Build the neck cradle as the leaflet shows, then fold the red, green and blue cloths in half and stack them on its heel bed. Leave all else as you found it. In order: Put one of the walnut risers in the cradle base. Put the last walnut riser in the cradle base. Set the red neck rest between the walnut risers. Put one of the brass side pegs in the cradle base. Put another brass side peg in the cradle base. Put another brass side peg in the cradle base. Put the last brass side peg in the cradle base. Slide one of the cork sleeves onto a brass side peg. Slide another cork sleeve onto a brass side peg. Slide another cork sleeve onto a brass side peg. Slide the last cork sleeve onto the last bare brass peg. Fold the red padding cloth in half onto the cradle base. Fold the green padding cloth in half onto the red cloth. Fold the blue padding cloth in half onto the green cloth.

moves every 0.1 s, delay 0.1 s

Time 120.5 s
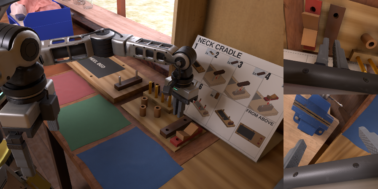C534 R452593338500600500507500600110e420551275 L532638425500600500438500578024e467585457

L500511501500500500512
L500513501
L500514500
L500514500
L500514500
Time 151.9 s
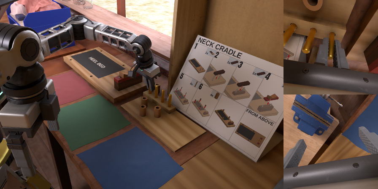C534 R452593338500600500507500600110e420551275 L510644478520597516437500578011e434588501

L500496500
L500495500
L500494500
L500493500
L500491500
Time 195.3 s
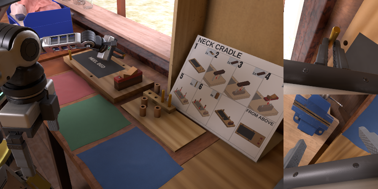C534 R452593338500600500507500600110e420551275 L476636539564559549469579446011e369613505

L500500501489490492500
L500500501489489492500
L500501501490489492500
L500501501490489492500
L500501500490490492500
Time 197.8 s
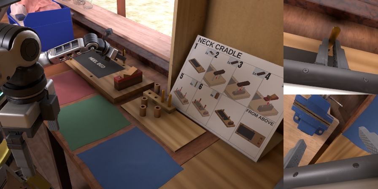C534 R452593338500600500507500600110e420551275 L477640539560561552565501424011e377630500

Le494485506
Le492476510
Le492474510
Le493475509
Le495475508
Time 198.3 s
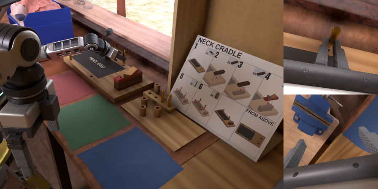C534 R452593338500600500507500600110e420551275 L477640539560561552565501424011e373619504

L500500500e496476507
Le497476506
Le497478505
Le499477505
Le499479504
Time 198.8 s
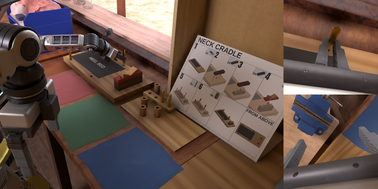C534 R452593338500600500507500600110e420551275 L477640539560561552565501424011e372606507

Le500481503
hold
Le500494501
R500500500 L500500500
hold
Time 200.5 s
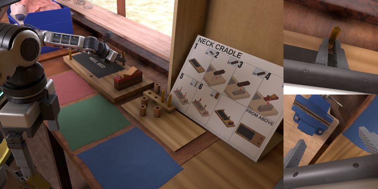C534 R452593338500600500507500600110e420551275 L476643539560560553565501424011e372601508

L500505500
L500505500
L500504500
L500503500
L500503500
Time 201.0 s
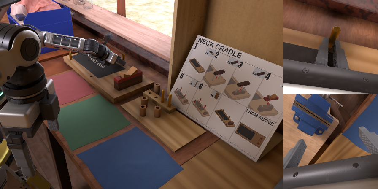C534 R452593338500600500507500600110e420551275 L476645539560560553565501424011e372601508

L500502500
L500501500
hold
hold
L500500500500500500517
hold
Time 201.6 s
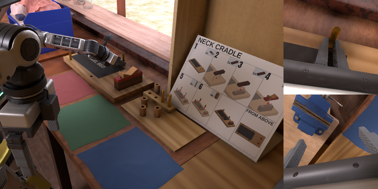C534 R452593338500600500507500600110e420551275 L476646539560560553565501424011e372601508

hold
hold
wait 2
L496496497
L492492493
L488487489
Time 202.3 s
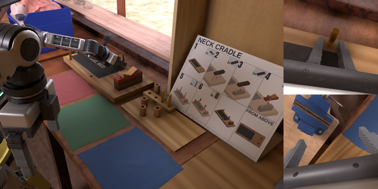C534 R452593338500600500507500600110e420551275 L475645538560560553565501424028e370601508

L486484486
L489483485503503503500
L494484486505507506500
L500486489507510509500
L504488490509511510500
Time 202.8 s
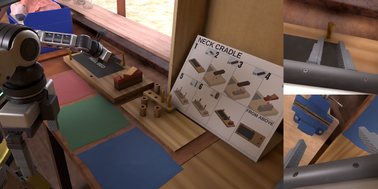C534 R452593338500600500507500600110e420551275 L470637531560561552560509420028e365598506

L506489491509512511500
L506489491509512511500
L506489491509512511500
L506489490509512511500
L507488491509512511500e509498504
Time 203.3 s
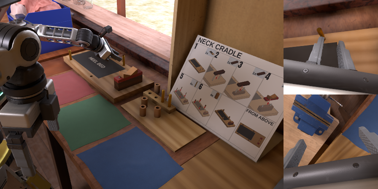C534 R452593338500600500507500600110e420551275 L473631527559564550539531414028e369595507

L506488491510512510500
L507489491510512510500
L507491490509512511500
L508492489509512510500
L509494489509513510500
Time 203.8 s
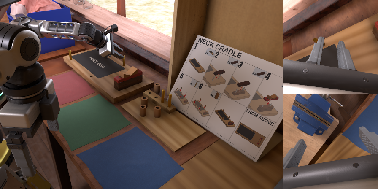C534 R452593338500600500507500600110e420551275 L477625521557567548508553416028e376592510

L510495487508514510500
L510495487508513509500
L509495487509513509500
L510496487509514509500
L510496487509513510500
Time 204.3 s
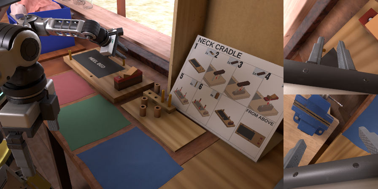C534 R452593338500600500507500600110e420551275 L481622515556569546481564426028e382591511

L510496488509513510500
L510496487508514509500
L510496487508514509500
L509495487509513509500
L510496487509513509500
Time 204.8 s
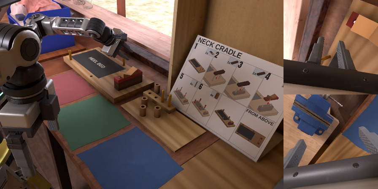C534 R451593338500600500507500600110e420551275 L486620508555572543452569446028e390591512

L510496487509513510500
L510496487508513510500
L509496487508513509500
L509495488509513509500
L510495488509514510500
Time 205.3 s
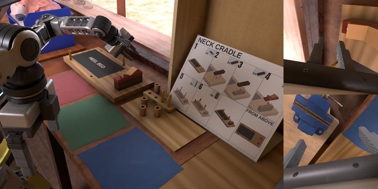C534 R452593338500600500507500600110e420551275 L491618500553574541430566472028e400591512

L510496487509514510500
L510497487509513509500
L510498488508513509500
L512500486508514509500
L514501483508515508500
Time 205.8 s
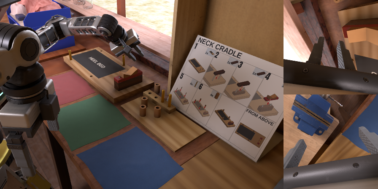C534 R452593338500600500507500600110e420551275 L497616494550576541416554502028e411592511

L515503482508515508500
Re500500500 L516504482507514508500e522498493
L516504483507514508500
L516504482508515508500
L515505482508515509500
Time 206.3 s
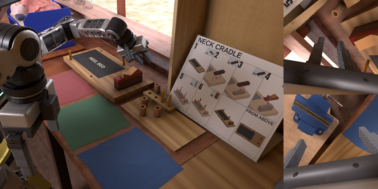C534 R452593338500600500507500600110e420551275 L505617484549578539413538532028e423592507

L515505483508515508500
L516504483507515508500
L516504482507515508500
L515504482508515508500
L515504483508515508500
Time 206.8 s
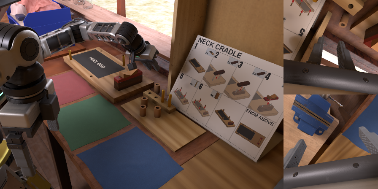C534 R452593338500600500507500600110e420551275 L513620475547580537422518560028e434592501

L515506484507514508500
L514509484506513507500
L513515486504508504500
L512520488
L510519491
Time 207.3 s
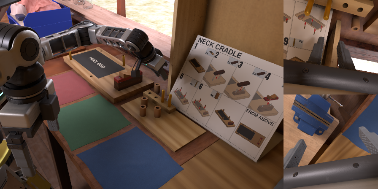C534 R452593338500600500507500600110e420551275 L521625466545582536437501578028e444592495

L507514494500500500500
L503507498
hold
L500500500
hold
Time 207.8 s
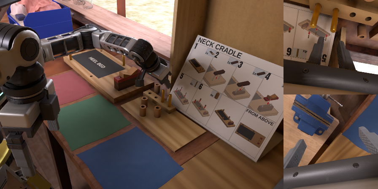C534 R452593338500600500507500600110e420551275 L524631463545582536437500578028e446594492

hold
L500503500
L500507500
L500512500500501500500
L500515500
L500517500
L500518499
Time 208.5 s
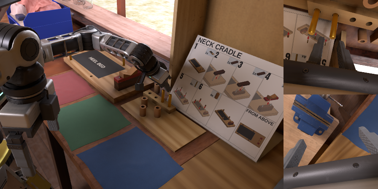C534 R452593338500600500507500600110e420551275 L524636463545582536438500578028e446596492

L500518499
L500516500
L500513500
L500508500
L500504500
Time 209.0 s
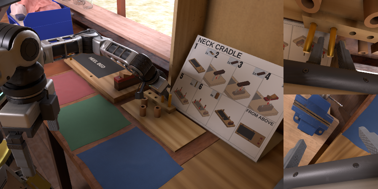C534 R452593338500600500507500600110e420551275 L524644463545582536438500578028e446599492

hold
L500500500
hold
L500500500500500500472
hold
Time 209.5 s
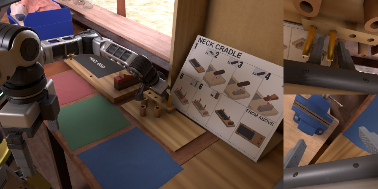C534 R452593338500600500507500600110e420551275 L524645463545582536438500578011e446599492

hold
hold
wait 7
L500499500
L500498500
L500497500
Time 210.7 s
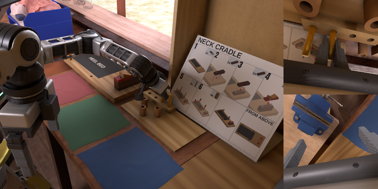C534 R452593338500600500507500600110e420551275 L524645463545582536438500578011e446599492

L500497500
L500496500
L500496500
L500495500
L500494500
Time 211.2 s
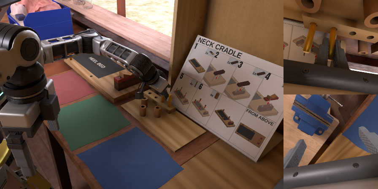C534 R452593338500600500507500600110e420551275 L524643463545582536438500578011e446599492

L500494500
L500494500
L500494500
L500494500
L500495500
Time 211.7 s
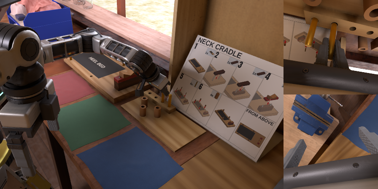C534 R452593338500600500507500600110e420551275 L524640463545582536438500578011e446598492

L500495500
L500495500
L500496500
hold
L500499500
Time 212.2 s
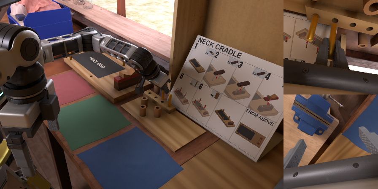C534 R452593338500600500507500600110e420551275 L524638463545582536438500578011e446597492

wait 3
L500499500
L500497500
L499496500
L499495500
L499495501
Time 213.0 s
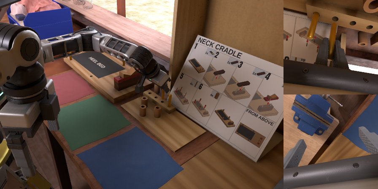C534 R452593338500600500507500600110e420551275 L524637463545582536438500578011e446596492

L499494501
L499492501
L499490501
L498487502
L497483503
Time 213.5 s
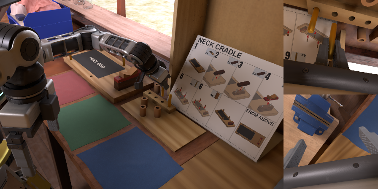C534 R452593338500600500507500600110e420551275 L523632464545582536438500578011e445595493

L497481503
L497481502500499501500
L497481502
L497481502
L497481504
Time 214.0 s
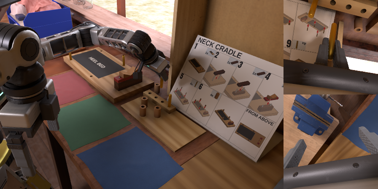C534 R452593338500600500507500600110e420551275 L522623465544582536437500578011e445592493

L496482505
L494484506
L491487509
L489491512500499500500
L488495514
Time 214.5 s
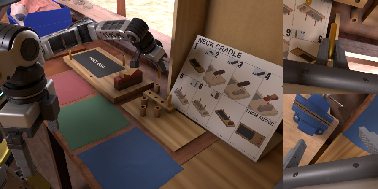C534 R452593338500600500507500600110e420551275 L519614468544582536437500578011e443589495

L488498515500498500500
L488500515
L487500514500499500500
L487500515500499500500
L487500515500498500500
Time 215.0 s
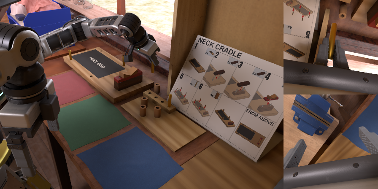C534 R452593338500600500507500600110e420551275 L512613476544582537435500576011e436589500

L488500515
L488500515
L487500514500499500500
L487500514500498500500
L488499514
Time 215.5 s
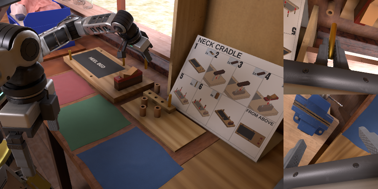C534 R452593338500600500507500600110e420551275 L505613484543582538434500575011e427590505

L488499515500499500500
L487500515500499500500
L487500515500498500500
L487500515
L488500514500499501500
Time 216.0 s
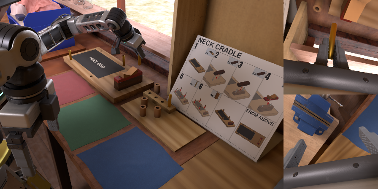C534 R452593338500600500507500600110e420551275 L498613493542582539431500573011e417590509

L488500514
L487500515500498500500
L487500515
L488499515
L488499515500499500500
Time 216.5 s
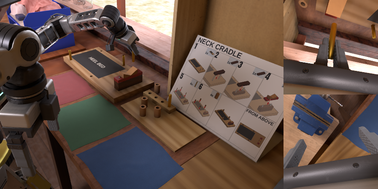C534 R452593338500600500507500600110e420551275 L491613501541582540430500571011e408591511

L487500515500498500500
L487501514
L489502512500499500500
L491502510
L493501508
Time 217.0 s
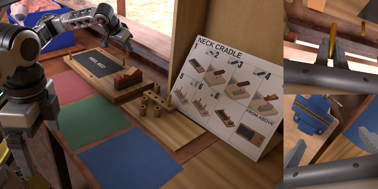C534 R452593338500600500507500600110e420551275 L486613508540582541429500570011e401591512

L496500506500499500500
L498500503
hold
hold
L499500501
L498501502
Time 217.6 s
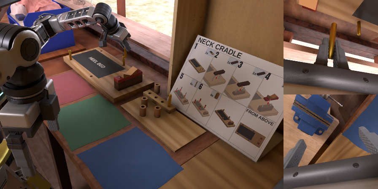C534 R452593338500600500507500600110e420551275 L484614510540582541428500569011e398591512

L497501503
L496501504
L495501506500499500500
L494502507
L492504510500499500500e490503501
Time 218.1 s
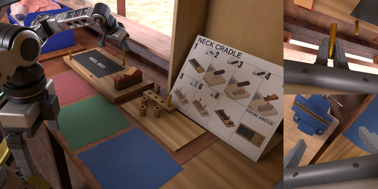C534 R452593338500600500507500600110e420551275 L482614512539582541427500569011e395591512

L489505513501498500500e487504500
L488505515e486502500
L488505515500498500500e485501499
L488506514e486501499
L488506514500498500500e486501498
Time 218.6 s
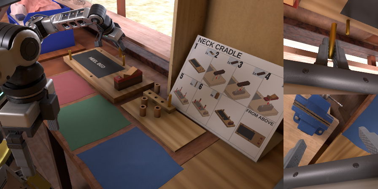C534 R452593338500600500507500600110e420551275 L476617520538582543425500566011e387593512

L488506514e486501497
L488506514500498500500e487501497
L489505514e488501497
L489505515500498500500e488502497
L489505515
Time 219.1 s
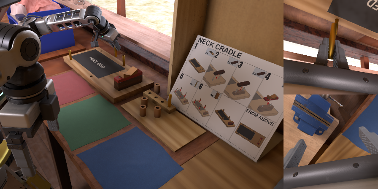C534 R452593338500600500507500600110e420551275 L470621528537582544423500564011e379593511

L489505515500498500500
L489505516500498500500
L490505516500498500500
L490505516500498500500
L490504516500498500500
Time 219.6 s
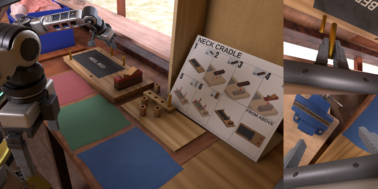C534 R452593338500600500507500600110e420551275 L465623536535582545421500562011e375594509

L490504516500498500500
L490505516500498500500
L490505516500498500500e496502498
L490504516501498500500e496505498
L491504516501498500500e495504498
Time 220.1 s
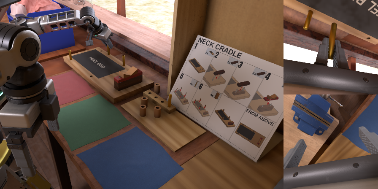C534 R452593338500600500507500600110e420551275 L459626545533582546419500558011e370595508

L491505516500498500500
L490505516500497500500
L490505516
L490504516500498500500
L491504516500498500500
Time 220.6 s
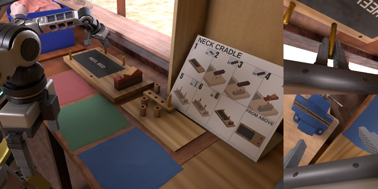C534 R452593338500600500507500600110e420550275 L454629553531582548417500555011e368595507

L491504516500498500500
L490504516500498500500
L490505516500498500500
L490505516500498500500
L490505516500498500500e500503500
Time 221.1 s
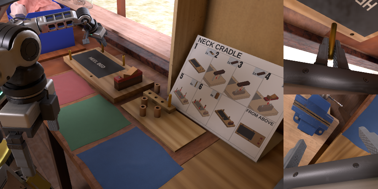C534 R452593338500600500507500600110e420550275 L449631562530582549415500552011e367594507

L491504517500498500500e500503500
L492504517500498500500e502501501
L494504517501498500500e503501501
L495504518e505502502
L496504518
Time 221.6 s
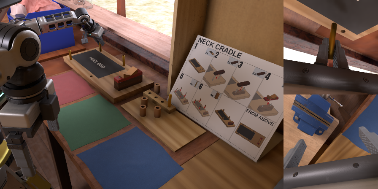C534 R452592338500600500507500600110e420551275 L445634571528582550413500549011e368595507

L497504518
L499503518500500500500
L499503517
L499503515
L499502512
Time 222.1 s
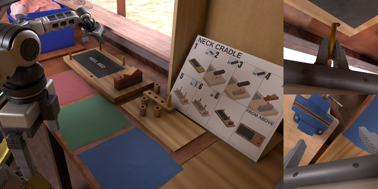C534 R452593338500600500507500600110e420551275 L444636581528582550413500549011e372595509

L500501508
L500500504
hold
hold
hold
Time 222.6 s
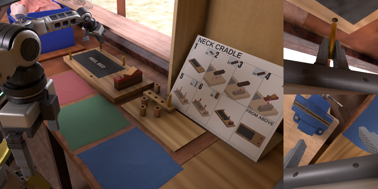C534 R452593338500600500507500600110e420551275 L443636585528582550413500549011e374595509

L500501500
L500502500
L500503501
L500504501
L500505500
L500506500
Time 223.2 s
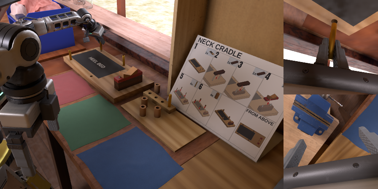C534 R452593338500600500507500600110e420551275 L443638585528582550413500549011e374595509

L500506500
L500505500
L500505499
L500506500
L500506500e500503500
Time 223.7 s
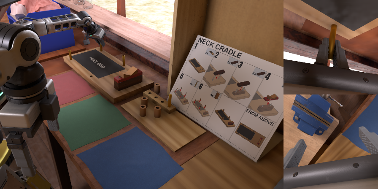C534 R452593338500600500507500600110e420551275 L443642585528582550413500549011e374595509

L500505500e502505501
L500505500
L500506500
L499505500
L500503500
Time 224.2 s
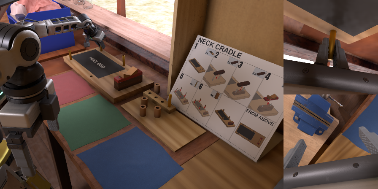C534 R452593338500600500507500600110e420550275 L444644585528582550413500549011e374597509

hold
L500503500
hold
L500501500
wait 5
L500501500499500500517
hold
hold
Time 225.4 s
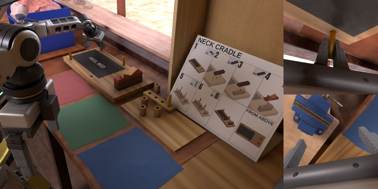C534 R452593338500600500507500600110e420551275 L444644585528582550413500549013e374596509

hold
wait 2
L498494496
L496487492
L493479487
L493475482
